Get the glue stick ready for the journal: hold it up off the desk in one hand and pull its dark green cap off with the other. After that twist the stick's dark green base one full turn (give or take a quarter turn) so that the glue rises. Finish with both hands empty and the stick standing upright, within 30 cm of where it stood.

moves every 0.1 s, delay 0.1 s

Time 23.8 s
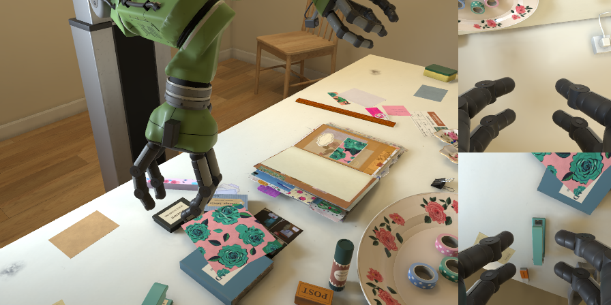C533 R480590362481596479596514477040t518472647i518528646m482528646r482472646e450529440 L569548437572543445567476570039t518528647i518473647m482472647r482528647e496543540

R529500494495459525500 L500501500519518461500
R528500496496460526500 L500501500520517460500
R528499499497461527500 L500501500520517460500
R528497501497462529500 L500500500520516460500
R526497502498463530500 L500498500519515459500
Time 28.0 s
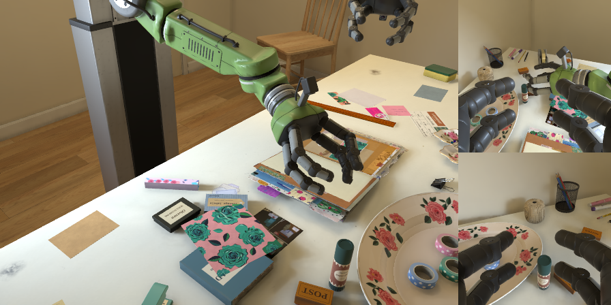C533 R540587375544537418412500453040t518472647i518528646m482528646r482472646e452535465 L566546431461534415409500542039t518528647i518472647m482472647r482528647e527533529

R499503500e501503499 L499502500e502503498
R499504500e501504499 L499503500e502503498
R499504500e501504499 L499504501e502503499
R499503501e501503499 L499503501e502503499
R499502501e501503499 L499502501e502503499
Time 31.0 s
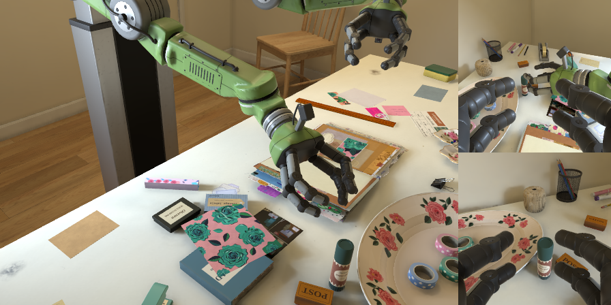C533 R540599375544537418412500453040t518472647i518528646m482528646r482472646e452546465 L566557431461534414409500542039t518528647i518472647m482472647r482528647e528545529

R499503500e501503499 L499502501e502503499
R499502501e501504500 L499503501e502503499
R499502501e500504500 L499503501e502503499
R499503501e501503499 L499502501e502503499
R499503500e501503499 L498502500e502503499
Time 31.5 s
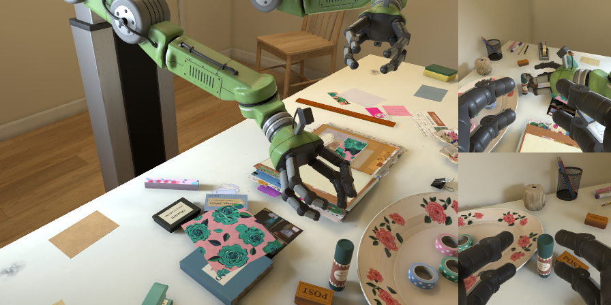C533 R540601375544537418412500453040t518472647i518528646m482528646r482472646e452548465 L566559431461534414409500542039t518528647i518472647m482472647r482528647e528547529

R499502500e501503499 L499503500e502503499
R499502500e501503499 L499503501e502503499
R499503501e501503499 L499502501e502503499
R499503501e501504499 L499502501e502503499
R499504501e501504499 L499504500e502503499
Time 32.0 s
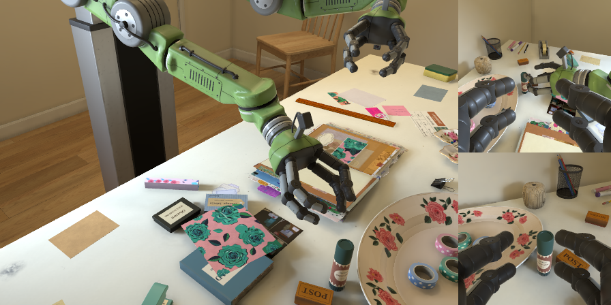C533 R540602375544537418412500453040t518472647i518528646m482528646r482472646e452550465 L566561431461534414409500542039t518528647i518472647m482472647r482528647e528549529

R499503500e501504499 L499504500e502503499
R499503500e501504499 L498503501e501503499
R499502500e501503499 L499503501e501503499
R499502501e501503499 L499503501e502503499
R499502501e501503500 L499502501e502502499
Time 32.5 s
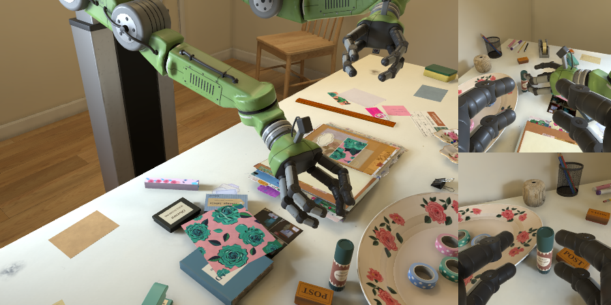C533 R540604375544537418412500453040t518472647i518528646m482528646r482472646e452552465 L566563431461534414409500542039t518528647i518472647m482472647r482528647e528551529

R499503501e501503499 L499502501e502502499
R499502500e501503499 L499502500e502502499
R499502500e501503499 L499502500e502503498
R499502501e501503499 L499502500e502503499
R499503501e501503500 L499502501e502503499
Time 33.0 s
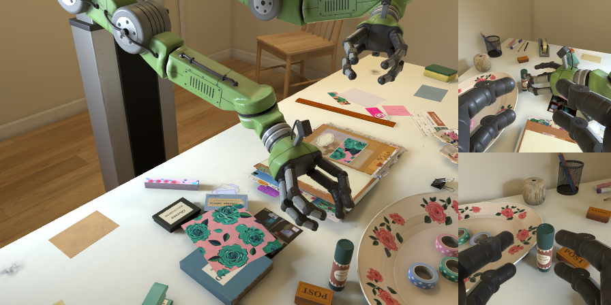C533 R540606375544537418412500453040t518472647i518528646m482528646r482472646e452553465 L566565431461534414409500542039t518528647i518472647m482472647r482528647e528552529

R500502501e501503499 L499502501e501502499
R500502500e501503499 L499502501e501502499
R499501500e501503499 L499502501e502502499
R499502500e501503500 L498502501e502503499
R499503501e501503499 L498503500e502503499
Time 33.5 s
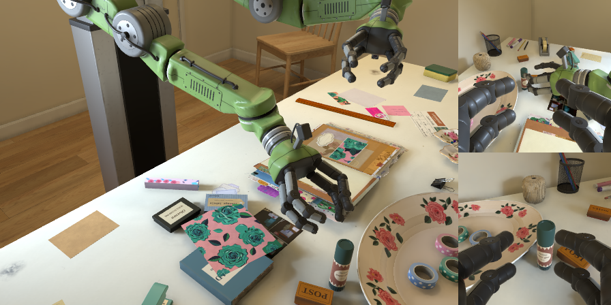C533 R540607375544537418412500453040t518472647i518528646m482528646r482472646e452555465 L566566431461534414409500542039t518528647i518472647m482472647r482528647e528554529

R499503501e501503499 L499503500e502503498
R499502501e501503500 L499503501e502503499
R499503500e501503499 L499503501e502503499
R499503500e501503499 L499503501e502502499
R499502501e501503499 L499502500e502502499
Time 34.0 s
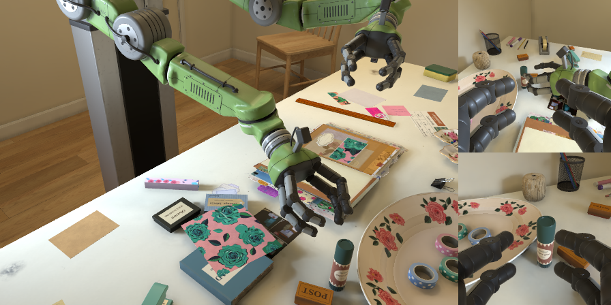C533 R540610375544537418412500453040t518472647i518528646m482528646r482472646e452557465 L566568431461534414409500542039t518528647i518472647m482472647r482528647e528556529

R499501501e501502500 L499501500e502502499
R499501501e501502499 L499501501e502502499
Re501502499 Le502501499
Re501501499 Le502501499
hold
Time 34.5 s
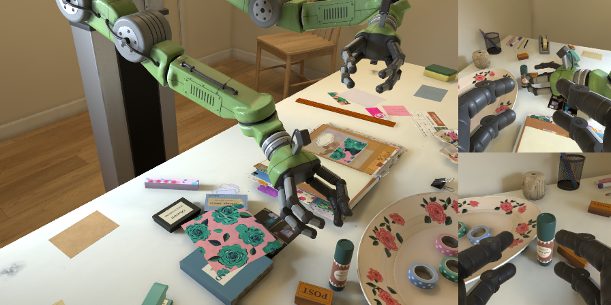C533 R540610375544537418412500453040t518472647i518528646m482528646r482472646e452558465 L566569431461534414409500542039t518528647i518472647m482472647r482528647e528557529

hold
hold
R498502499499500499500
R497505498497500498500
R496512493494500497500
R497518488492500496500
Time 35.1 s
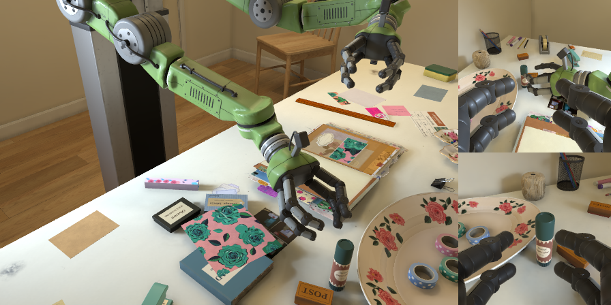C533 R540611374544535418412500453040t518472647i518528646m482528646r482472646e452560465 L566569431461534414409500542039t518528647i518472647m482472647r482528647e528557529

R500522482492500495500
R503523479493500496500
R505518481495499498500
R506512485
R505507489
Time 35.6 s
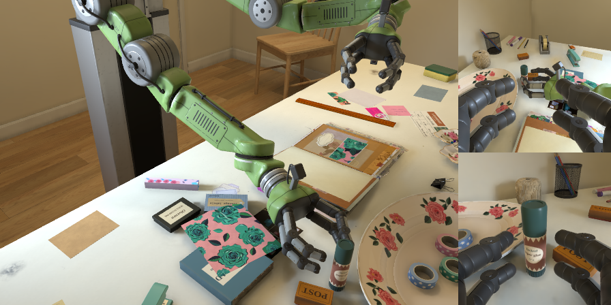C533 R541621365546522414412500453040t518472647i518528646m482528646r482472646e457570459 L566569431461534414409500542039t518528647i518472647m482472647r482528647e528557529

R503503492t500504500i500498500m500498500r500502500
R501501496t500506500i500495500m500495500r500505500
hold
R499499500t500506500i500495500m500495500r500505500
Rt500506500i500495500m500495500r500505500
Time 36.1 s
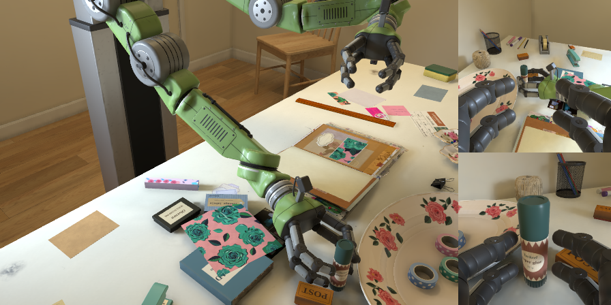C533 R543624361546522414412500452031t518477647i518525646m482525646r482475646e462567454 L566569431461534414409500542039t518528647i518472647m482472647r482528647e527557529

Rt500506500r500505500
Rt500506499i500495500m500495500r500505500
Rt500501499i500500501m500495500r500505500
Rm500500501r500505500
Rt500508497i500489496m500491497r500509497
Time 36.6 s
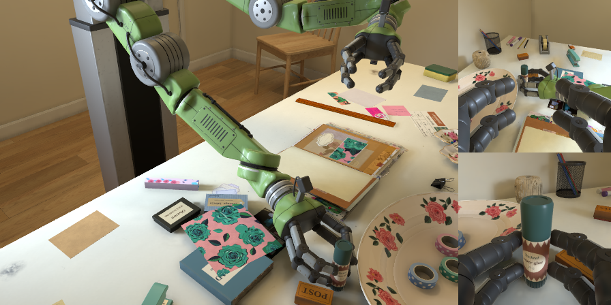C533 R543624361546522414412500452022t518483647i518521647m482520647r482481647e462567454 L566569431461534414409500542039t518528647i518472647m482472647r482528647e528557529

Rt500520491i500472487m500474487r500525488
Rt500530484i500458475m500459475r500538476
Rt500531482i500457473m500457472r500541473
Rt500530483i500458474m500458474
R498498501r500540475
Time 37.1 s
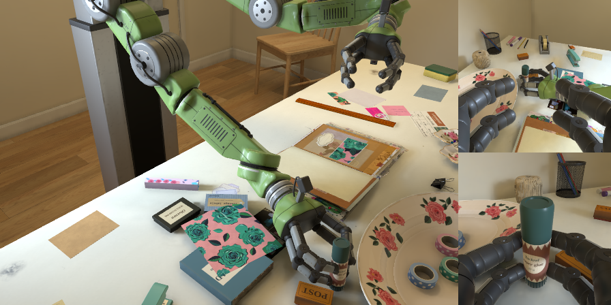C533 R543624361546522414412500452017t519486645i518518645m482518646r482484645e462567454 L566569431461534414409500542039t518528647i518472647m482472647r482528647e528557529

Ri500459475
hold
hold
R499493501
R499487502500498499500 L499500500
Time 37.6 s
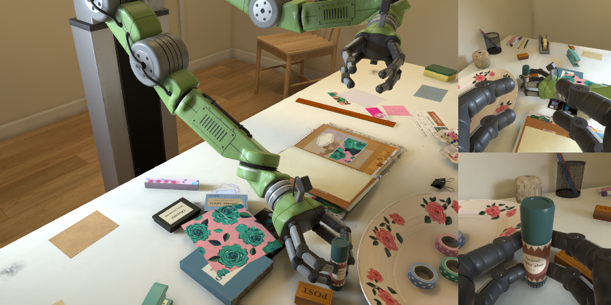C533 R543623361546522414412500452016t519486645i518518645m482518646r482484645e462567454 L566569431461534414409500542039t518528647i518472647m482472647r482528647e528557529

R498480505500494499500 L499501500
R497475508500489500500 L499501499499500501500
R498473512500485500500 L498502499
R499476515500483499500 L498503498498500501500
R501481519500482499500 L499505497
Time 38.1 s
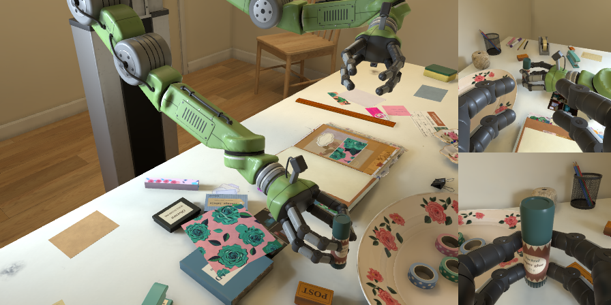C533 R543613365560522424422500438016t519486645i518518645m482518646r482484645e452569459 L566570431460533414409500542039t518528647i518472647m482472647r482528647e528557529

R503483520500482500500 L500506497498500501500
R504485521500482500500 L500507496497500501500
R505487523500481499500 L500506496497500501500
R505488525500481499500 L499507495497500502500
R506489527500482499500 L499508495497500502500
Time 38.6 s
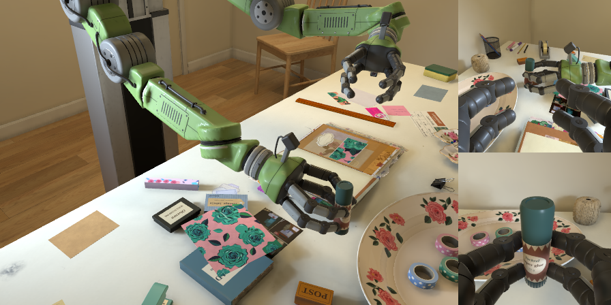C533 R546606377582522447446501416016t519486645i518518645m482518646r482484645e443570463 L566574428459528413409500542039t518528647i518472647m482472647r482528647e528558528

R508490528500482500500 L499508495497500502500
R509491530500481500500 L499507496497500501500
R510491531501481499500 L499507497498500501500
R511493532501482500500 L499505497498500501500
R513493534500482500500 L499504497498500501500
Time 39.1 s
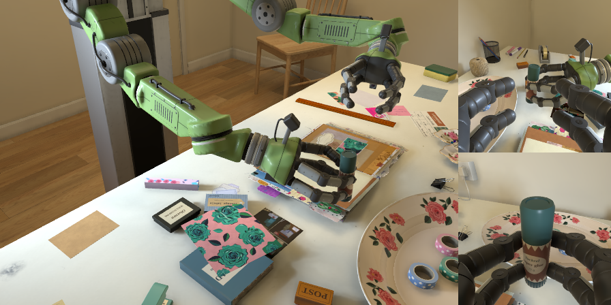C533 R550601393595522476475502403016t519486645i518518645m482518646r482484645e440571464 L566578425458522412410499543039t518528647i518472647m482472647r482528647e530559527

R513493535500482500500 L499504498498500501500
R512494533501483499500 L500503498
R511495529501485499500 L500502499499500501500
R509497522501489500500 L499501499
R506498514500493500500
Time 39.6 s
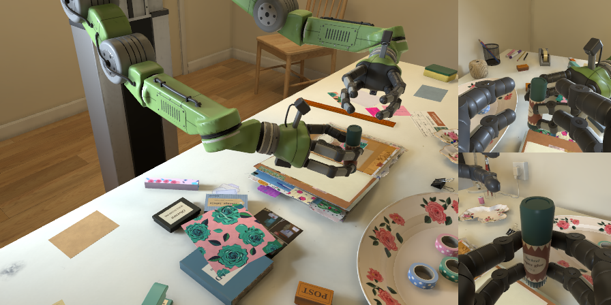C533 R557598410598522504504502400016t519486645i518518645m482518646r482484645e443570462 L566580424458519411410498543039t518528647i518472647m482472647r482528647e531559525

R502499507
R500499502500499500500
R499499501
hold
L498500500
Rt499529484m500458473r500540474 L495501496500500498500
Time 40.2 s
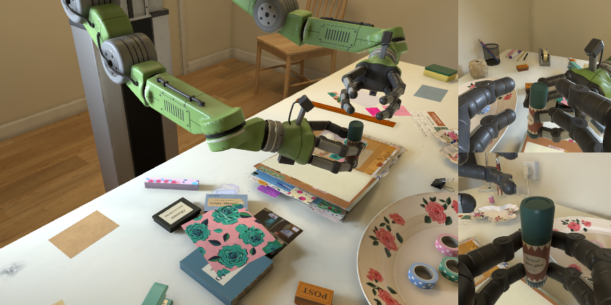C533 R558598413597522508508502400016t519486645i518518645m482518646r482484645e444570462 L566580424458519411410498543039t518528647i518472647m482472647r482528647e531559525

L491503490501500496500
L485506482502500495500
L482508476503500494500
L485507478
L490504484501500498500t500496500i500504500m500504500r500496500
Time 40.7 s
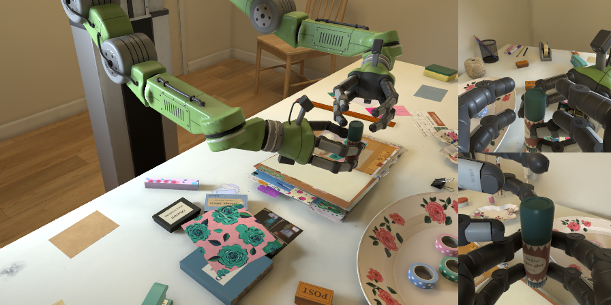C533 R558598413597522508508502400016t518486645i518518645m482518646r482484645e444570462 L560583415459525412410504543039t518528647i518472647m482472647r482528647e528559522

L495502492t500491500i500509500m500509500r500491500
Lt500487500i500513500m500513500r500487500
L499499501t500495499i500507498m500507498r500493498
L499499501t500486495i500521492m500521492r500479492
Lt500478488i500532482m500535481r500465481
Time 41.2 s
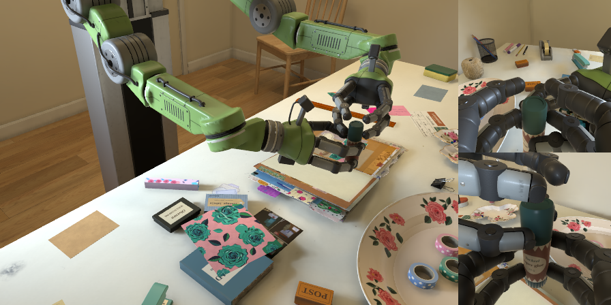C533 R558599413597522508508502400016t518486645i518518645m482518646r482484645e444570462 L558584412459526412410504543018t518517646i518483646m482480647r482520647e528558520

Lt500473485i500537477m500542474r500458474
Li500526483m500542474r500458474
Lt500488493i500517490m500535480r500465481
Lt500495497i500508496m500527488r500474488
L500498502t500501500i500498501m500518493r500483493
Lt500508503i500489505m500508498r500493498
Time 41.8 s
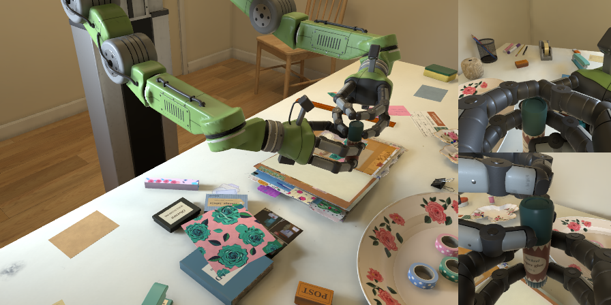C533 R558598413597522508508502400016t518486645i518518645m482518646r482484645e444570461 L558584412459526412410504543000t518508642i518498640m482482646r482517646e528558520

L500499502t500510503i500486505m500504499r500497499
Lt500503501i500495502m500511496r500489496
Lt500487493i500517490m500528486r500472486
Lt500474486i500534478m500542474r500458474
Lt500477487i500531479m500543473r500457473
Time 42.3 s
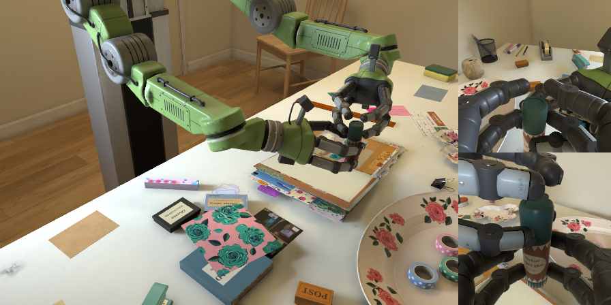C533 R558598413597522508508502400016t518486645i518518645m482518646r482484645e444570462 L558584412459526412410504543006t518512643i518491643m482482646r482518646e528559520

Lt500487493i500518489m500537478r500463479
Lt500494497i500509496m500529486r500472487
Lt500501500i500500501m500520492r500481493
Lt500508502i500491504m500510496r500490497
Rt500529485 Lt500511504i500485506m500504499r500497499
Lt500507503i500490504m500508498r500492498
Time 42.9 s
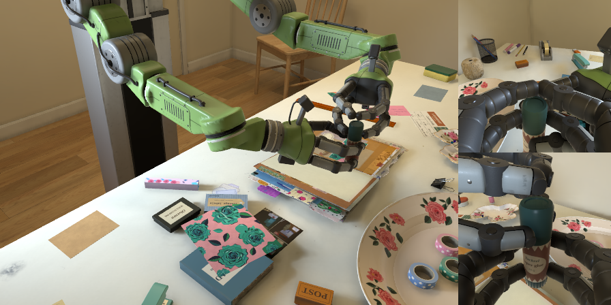C533 R558598413597522508508502400016t518486645i518518645m482518646r482484645e444570462 L558584412459526412410504543000t518510642i518496641m482482646r482518646e528558520

Lt500491496i500512494m500525489r500475489
R499501501 L499493501t500476487i500532480m500540477r500461477
R500506501 L498480500t500474485i500534477m500543472r500457473
R499511501 L497469499t500484491i500521486m500541474r500460475
R499511502 L497471500t500491496i500512493m500533482r500468483
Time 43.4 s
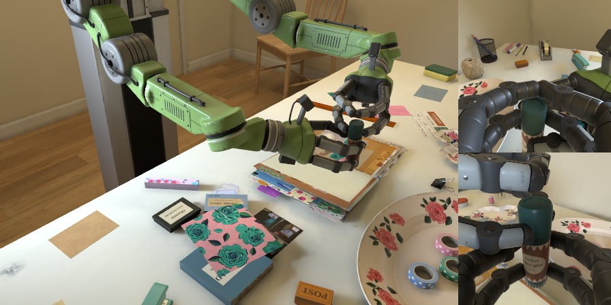C533 R558599412597522508508502400016t518486646i518518645m482518645r482484645e444570461 L558581412459526412410504543000t518508641i518498639m482482646r482517646e527558520

R500503501 L497481500t500498499i500503499m500525489r500476489
R500501501 L498489500t500505502i500494503m500515495r500486495
L499493500t500506502i500492504m500513496r500488496
L499496501t500508503i500489505m500508498r500492498
L499497501t500509503i500487505m500502499r500497499
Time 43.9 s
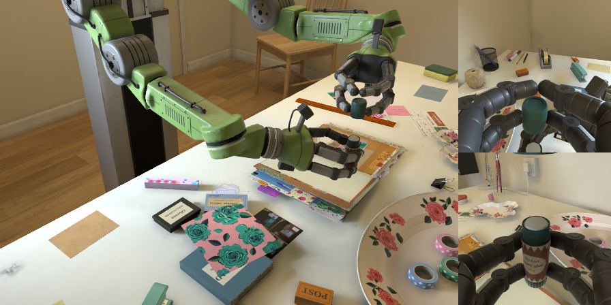C533 R558602413597522508508502400016t518486646i518518645m482518645r482484645e444570461 L557572411459526412410504543002t518511642i518494641m482482646r482518646e527557520

Lt500508503i500488504m500499500r500499500
Lt500504502i500492502r500499500
Li500497501r500499500
hold
L501499502m500502500
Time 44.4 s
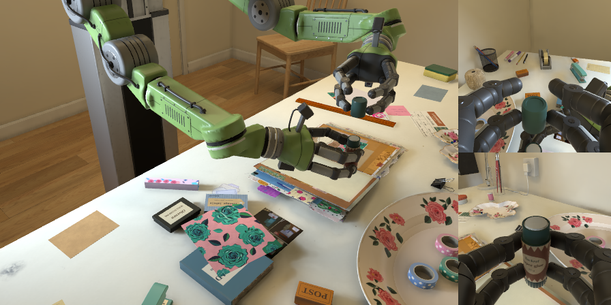C533 R558602413597522508508502400016t518486646i518518645m482518645r482484645e444570461 L557571411459526412410504543025t518521646i518480646m482480647r482520647e527557520

L504499506500499500500t500499500i500501500
L511502511501496500500r500498499
L521507515503491500500
R499498501502500500500 L531513517505487500500t500499501i500501500m500503500
R498498501506501501500 L538521518506484500500r500498499
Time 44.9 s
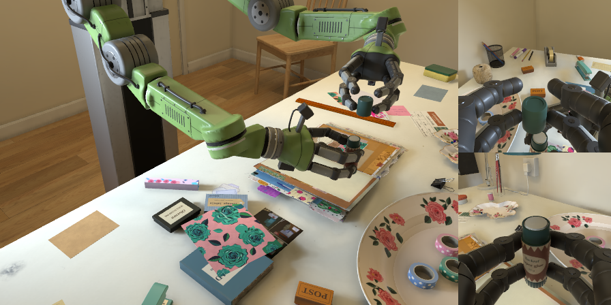C533 R558602413597522508508502400016t518486646i518518645m482518645r482484645e444570461 L563573415465527410407503537023t518520646i518480647m482480647r482520647e527558523

R498496501514503501500 L541526517506482500500m500503499
R496495501526506502500 L541531516506480500500m500503499
R494493501536508503500 L538534513506481500500r500497499
R493492501543509504500 L536538512506482500500m500503499
R493490501547509504500i500460476e499487499 L533540510506484500500e502504500
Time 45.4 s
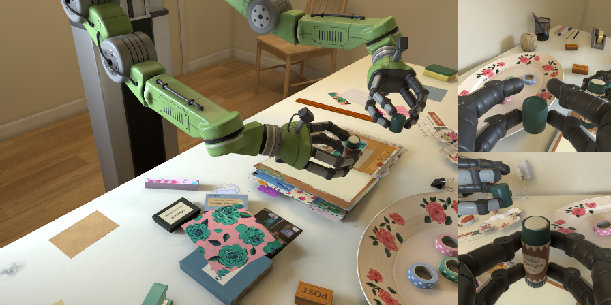C533 R557600413597522509500537407016t518486646i518518645m482518645r482484645e444569462 L584588423493537407400500507022t518519647i518481647m482481647r482520647e527561528

R493490501548510504500 L528545509505485500500r500496499
R493491501548510505500 L523547507504488500500
R493492501549510505500 L516550505503491500500
R493490501549510504500 L510546503502494500500
R493490501549510504500 L504538502r500496499
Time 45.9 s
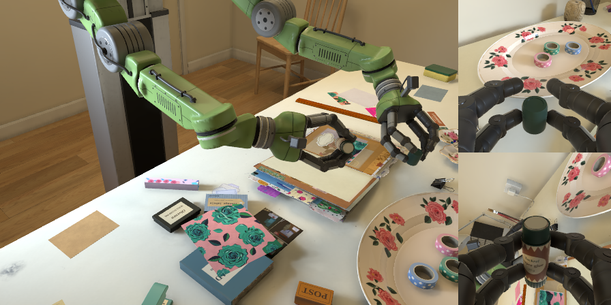C533 R554596413597521510483593469016t518486646i518518645m482518645r482484645e442563462 L599611427514544411401500485022t518519647i518481647m482481647r482520647e530563526

R493490501547510504500 L500526501501498499500
R493491501543509504500 L499516501
R494493502536507503500 L498509501t500504499i500496500m500499498r500500499
R496495502525505502500 L499503500500500500500t500508499i500492500m500494498r500505499
R498497501515503502500 Lt500508500m500493499r500507500
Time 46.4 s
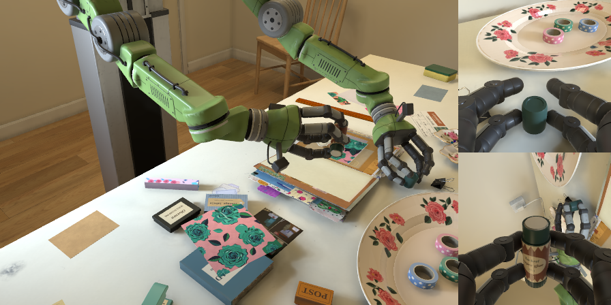C533 R551592413597520510478585548016t518486646i518518645m482518645r482484645e440557463 L601624427517545412402500481023t518519647i518481647m482480647r482520646e534562523

Lm500493500r500507500
Lm500496501
L499499501m500498501
hold
hold
hold
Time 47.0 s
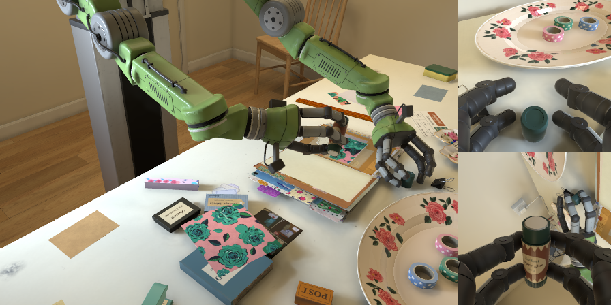C533 R550591413597520510478578559016t518486646i518518645m482518645r482484645e440556463 L600625427517545412402500481038t518527647i518473647m482473646r482527646e535561523

hold
L498498500
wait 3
L498493503
L497486505500500502500
L493475508499499506500
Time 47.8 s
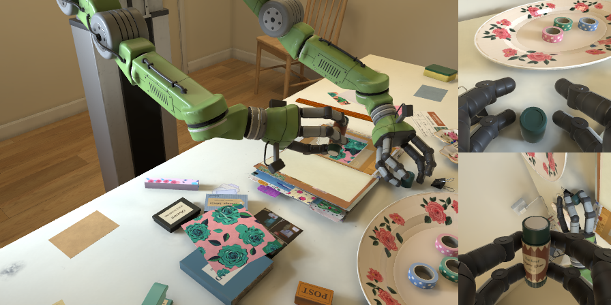C533 R550591413597520510478578559016t518486646i518518645m482518645r482484645e440556463 L600624427517545412402500482038t518527647i518473647m482473646r482527646e534562523

R499498501 L488465511498499512500
L481458513498498520500
L476453513499496528500
L470453511500495536500
L467456510501494540500t500497500i500503500m500502500r500498501
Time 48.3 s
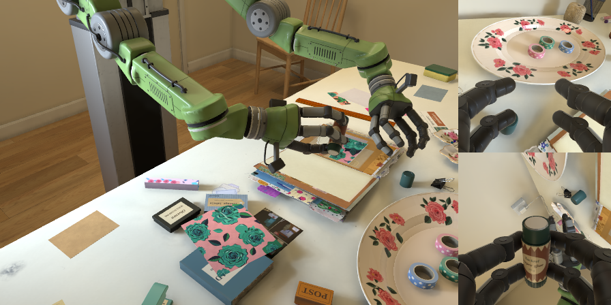C533 R550591414597520510478578559016t518486646i518518645m482518645r482484645e440556463 L593606433507547412406473478038t518527647i518473647m482473646r482527646e525563531

L465460507503492543500t500494500i500505500m500504500r500496501
L465463505505491545500m500504500
L465468502508491545500t500495500i500505500m500504500r500495500
L466473500510490544500m500504500r500495500
Ri500460477m500457472r500541473 L467478496512488544500t500494498i500508498m500508498r500491497
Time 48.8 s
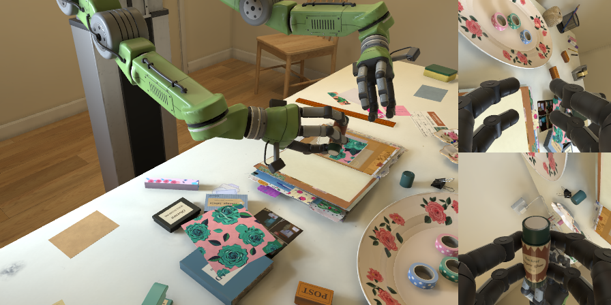C533 R550591414597520510478578559016t518486646i518518645m482518645r482484645e440556463 L575587436484550415454420461027t518521647i518478647m482477646r482524647e521556534

L468483492514487543500t500499500i500501500m500501500r500498500
L472490488514487538500t500501500m500501500
L477497486513488532500
L485502488509490523500
L492503491506493514500
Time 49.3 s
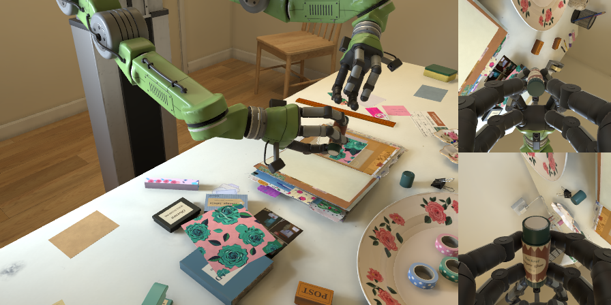C533 R550591413597520510478578559016t518486646i518518645m482518645r482484645e440556463 L560580432467552421524424440023t518520647i518481646m482480646r482519647e521547530

L496502496503496506500
R499499501
hold
hold
hold
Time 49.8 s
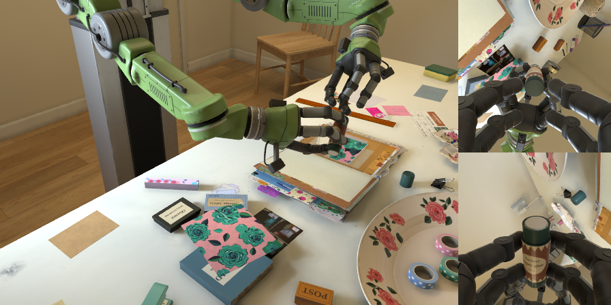C533 R550591413597520510478578559016t518486646i518518645m482518645r482484645e440556463 L558581429466552422538431438024t518520647i518480646m482480646r482520647e520546529

hold
L500500500
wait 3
L497502497
L495505493
L492508488
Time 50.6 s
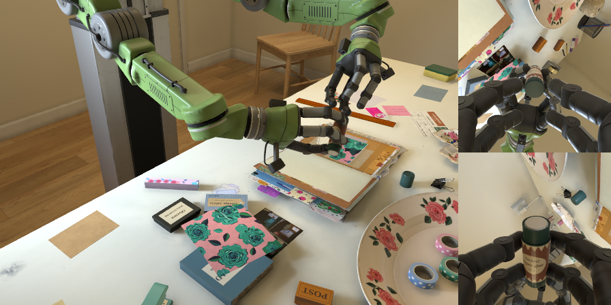C533 R550591413597520510478578559016t518486646i518518645m482518645r482484645e440556463 L557581428466552422538431438024t518520647i518480646m482480646r482520647e521546529

L491510485t500497500i500503500m500502501r500497500
L492509486t500497499i500504499m500503499r500495498
L495506490500499499500t500487495i500519493m500518493r500480492
L497502496t500498500i500502500m500503500r500498500
Lt500492497i500512495m500513496r500488496
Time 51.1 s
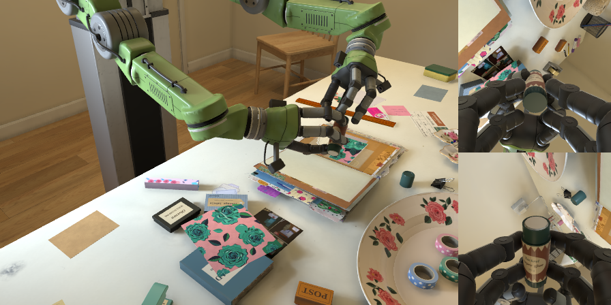C533 R550591413597520510478578559016t518486646i518518645m482518645r482484645e440556463 L554586422466552422538431438014t518516645i518486645m482485645r482514645e520547525

Lt500486494i500520490m500520491r500481491
Lt500501502i500497503m500497503r500503503
Lt500503504i500490505m500497504r500503504
Lt500502504m500498504r500502504
Lt500498501m500502501r500498501
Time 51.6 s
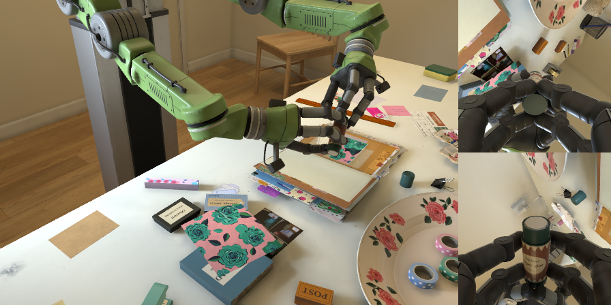C533 R550591413597520510478578559016t518486646i518518645m482518645r482484645e440556463 L554586421467552422538431438003t518511646i518492645m482491645r482508645e520547525

Lt500495500m500505500r500495500
Lt500494500m500505500
Lt500495498i500508497m500507497r500492497
Lt500483491i500527488m500525486r500475486
Lt500473482i500540475m500539472r500461472
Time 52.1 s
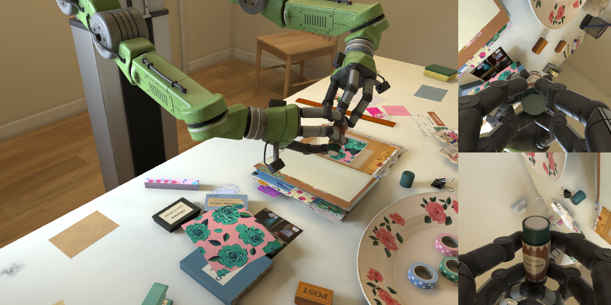C533 R550591414597520510478578559016t518486646i518518645m482518645r482484645e440556463 L554586421467552422538431438004t519506647i518486646m482493647r482507647e520547525

Lt500472481i500538473m500542467r500458467
hold
hold
L499499501495508489500t499478486i500529482m500534476r500466476
L499499501490516477500t499481489i500525485m500531480r500469480
L500499501486523466500
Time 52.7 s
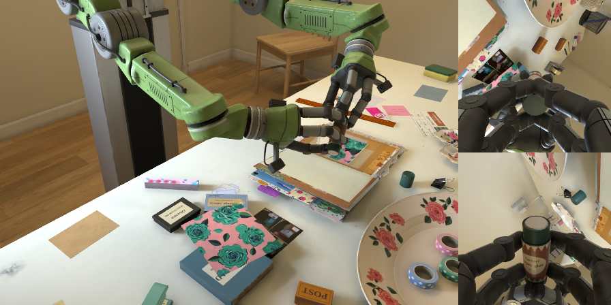C533 R550591413597520510478578559016t518486646i518518645m482518645r482484645e440556463 L554586421466552422526425439000t519503645i518494644m482495646r482505646e520548525

L499499501483527460500t500478486i500529482m500535476r500465476
L499499501482529457500t500475484i500533478m500538472r500462472
L499499501481529457500t499473481i500536474m500541467r500459467
L499499501481529456500t499473481
L499499501481529456500
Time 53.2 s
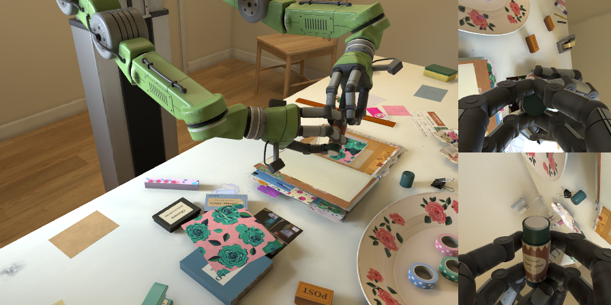C533 R550591413597520510478578559016t518486646i518518645m482518645r482484645e440556463 L554586421466552422443423473000t519503645i518494644m482495646r482505646e520553525

L499499501482529456500
L499499501482529457500m500540468
L499499501481530457500
L500500501481530457500
L500500501481529456500
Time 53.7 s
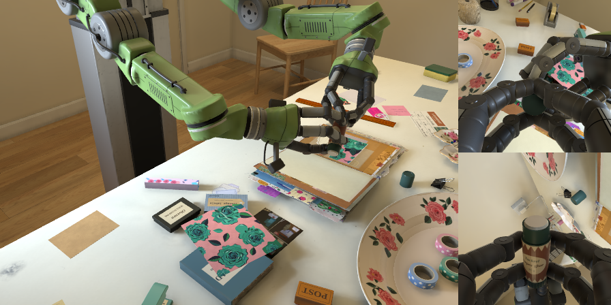C533 R550591413597520510478578559016t518486646i518518645m482518645r482484645e440556463 L554586421466552422406488533000t519503645i518494644m482495646r482505646e520558525

L499499501481529456500
L499499501482529456500
L499499501482529457500
L499499501481529457500
L499499501481530456500
